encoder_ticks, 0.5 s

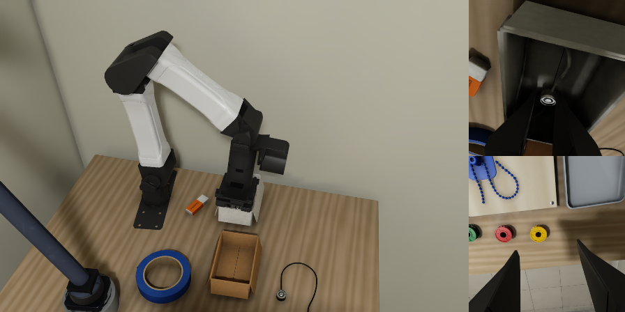R joints 0 28 70 85 88 2, 398 -294 121, -6 4 -100, 4 100 3, 75. L joints 8 -6 133 57 77 -88, 263 279 18, -10 -21 -97, 99 -10 -8, 27. Camera 320 -426 821, -7 74 -67, 100 9 0
2045,2369,2845,3016,3048,2072,75,2136,1978,3565,2695,2930,1044,27

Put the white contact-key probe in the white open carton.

2045,2369,2845,3016,3048,2072,75,2125,1942,3482,2806,2942,1042,34
